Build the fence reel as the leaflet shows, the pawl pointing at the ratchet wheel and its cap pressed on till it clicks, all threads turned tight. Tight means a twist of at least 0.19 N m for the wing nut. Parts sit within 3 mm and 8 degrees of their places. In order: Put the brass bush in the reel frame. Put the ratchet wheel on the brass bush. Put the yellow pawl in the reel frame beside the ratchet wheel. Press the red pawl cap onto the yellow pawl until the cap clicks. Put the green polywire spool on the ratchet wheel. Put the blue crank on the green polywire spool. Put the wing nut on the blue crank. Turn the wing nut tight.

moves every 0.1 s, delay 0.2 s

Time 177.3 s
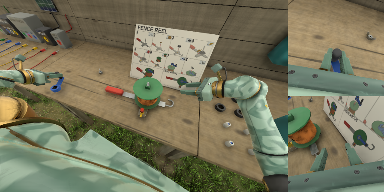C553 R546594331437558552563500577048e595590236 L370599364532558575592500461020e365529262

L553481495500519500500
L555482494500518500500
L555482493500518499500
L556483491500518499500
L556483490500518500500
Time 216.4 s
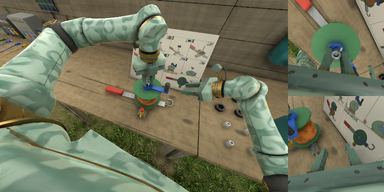C553 R546594331437558552563500577048e595590236 L503581326500600500598500522022e431535335

L501500501502552500500
L501500501501552499500
L501500501501551500500
L501500501501551500500
L502500501501552499500
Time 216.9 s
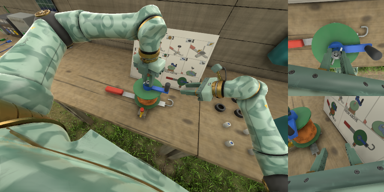C553 R546594331437558552563500577048e595590236 L503581326500600500573500431022e430530335

L502500500501552499500
L502500500501552500500
L502500500501552500500
L502500500501552499500
L502500500501552499500
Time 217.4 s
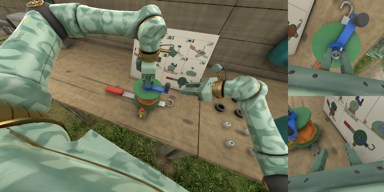C553 R546594331437558552563500577048e595590236 L503581326500600500483500401022e430525334

L502500499502552499500
L502500499502552499500
L502500499501552500500
L502500499501552500500
L501500499501552499500
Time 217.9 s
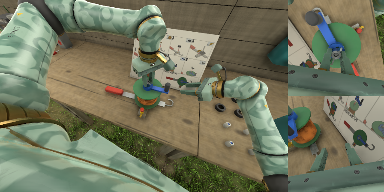C553 R546594331437558552563500577048e595590236 L503581326500600500409500459022e430521333

L501500499501552500500
L501500499501552500500
L501500499501551499500
L501500499501552500500
L501500499501547500500
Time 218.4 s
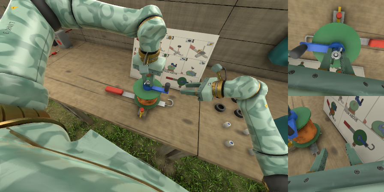C553 R546594331437558552563500577048e595590236 L503581326500600500415500553022e430517332

L501500499501528500500
L501500499501509500500
hold
hold
L500499499500500500500
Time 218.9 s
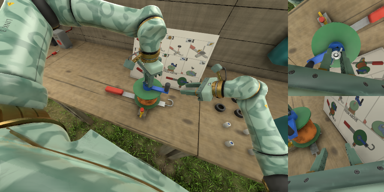C553 R546594331437558552563500577048e595590236 L503581326500600500455500589022e430515332

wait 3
L500499499500500500538
hold
hold
L500500500
L500500500500497500500
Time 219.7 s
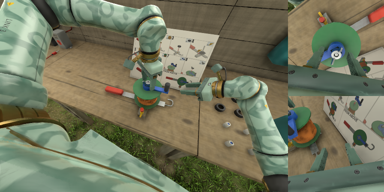C553 R546594331437558552563500577048e595590236 L503581326500600500455500589060e430515332

L500500500500480500500
L500500499500461499500
L500500499500451499500
L499500500499449500500
L499500500499448500500
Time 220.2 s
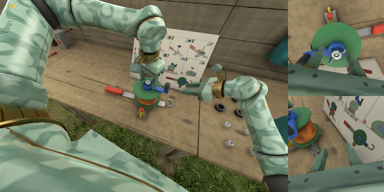C553 R546594331437558552563500577048e595590236 L503581326501600501424500565060e430516332

L500500499499449499500
L500499499500449499500
L499499500499448500500
L500499500499449500500
L500500500500449500500
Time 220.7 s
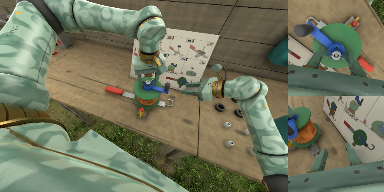C553 R546594331437558552563500577048e595590236 L503581326501600501404501473060e430520333

L500500499500449500500
L500500499499449499500
L499499500499449499500
L499500500500449500500
L500500499500449500500
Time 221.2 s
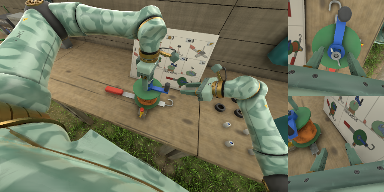C553 R546594331437558552563500577048e595590236 L503581326501600500468500405060e430524334

L500499499500449499500
L500499500499449499500
L499500500499449500500
L500500499499449500500
L500499499500449500500
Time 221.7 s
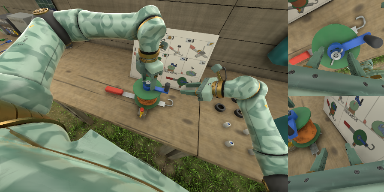C553 R546594331437558552563500577048e595590236 L503581326501600500560499420060e430529334

L500500499500449500500
L500500500500449500500
L500500500499449499500
L500499500499449499500
L499499499500449500500
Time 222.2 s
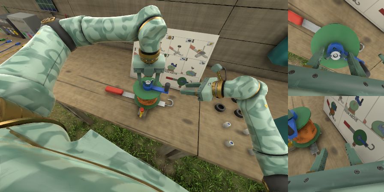C553 R546594331437558552563500577048e595590236 L503581326501600501600499505060e430534335

L499500499500452500500
L500500499500469500500
L500499500500488500500
hold
L500500500500500500460
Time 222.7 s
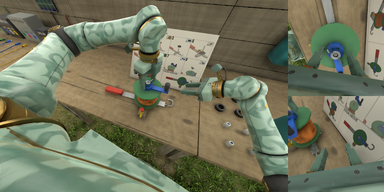C553 R546594331437558552563500577048e595590236 L503581326501600501569499573060e431539335

L500500499500501500460
L500500499500501500460
L500499500500500500477
L500499500500502500500
L500500500500521500500
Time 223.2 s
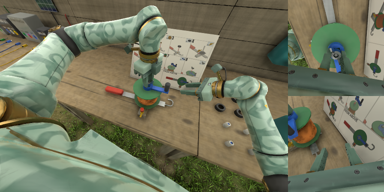C553 R546594331437558552563500577048e595590236 L503581326500600501569499573023e431539335

L500500500501543500500
L500500500501553500500
L500500500501554500500
L500500500501555500500
L500501500501555500500
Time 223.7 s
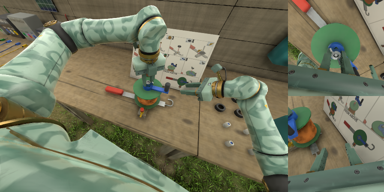C553 R546594331437558552563500577048e595590236 L503581326501600500598499518022e431536335

L500501500502554500500
L500501500502555500500
L500501500501555500500
L500501500501554500500
L500502500501555500500
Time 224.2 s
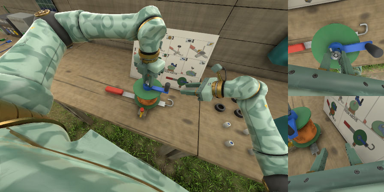C553 R546594331437558552563500577048e595590236 L503582326501600500566499424022e430530335

L500502500502555500500
L500502500502555500500
L500502500501554500500
L500502500501544500500
L500502500502532500500
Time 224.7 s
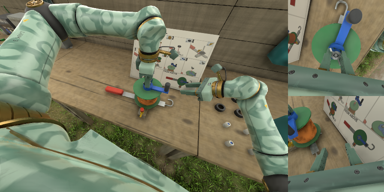C553 R546594331437558552563500577048e595590236 L503582326501600500468500405022e430525334

L500502500502528500500
L500502500501527500500
L500502500501526500500
L500502500501525500500
L500502500501517500500
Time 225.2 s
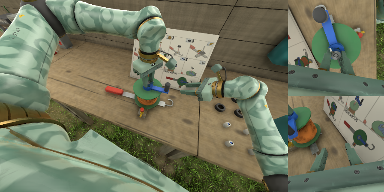C553 R546594331437558552563500577048e595590236 L503582326501600500420500440022e430522334

L500502500501508500500
L500500500500499500500
hold
hold
hold
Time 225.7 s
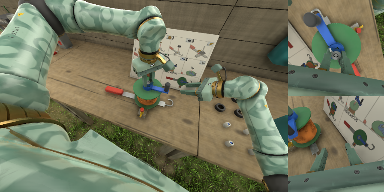C553 R546594331437558552563500577048e595590236 L503582326500600500412500453023e430521333

hold
L500499500500500500537
L500495500500500500540
L500485500500500500540
L499475499500500500516
L496468498
L490466498500500500508
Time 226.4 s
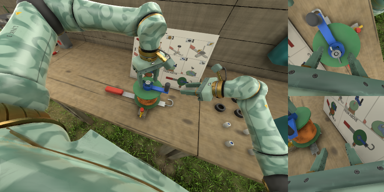C553 R546594331437558552563500577048e595590236 L503579326500600500412500452065e430519333

L478471498
L467477498
L462481497
L461483497
L468487497
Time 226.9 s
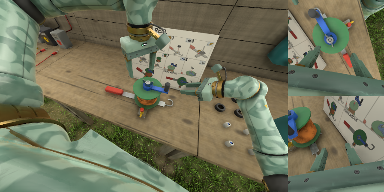C553 R546594331437558552563500577048e595590236 L494563326501600500412501452080e420512329

L477491497
L487495499
hold
hold
hold
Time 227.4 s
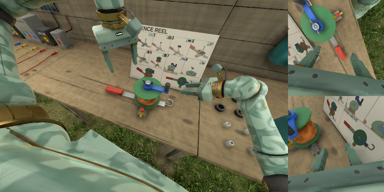C553 R546594331437558552563500577048e595590236 L479556325501600500412501452080e406512323

L500500499
hold
hold
hold
hold
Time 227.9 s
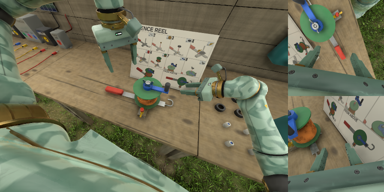C553 R546594331437558552563500577048e595590236 L479556325500600500412500452080e406512323

hold
hold
hold
hold
hold
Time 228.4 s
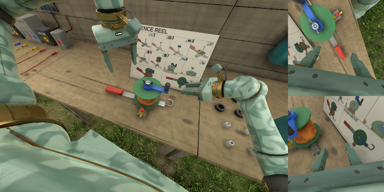C553 R546594331437558552563500577048e595590236 L479557325500600500412500452080e406512323

done
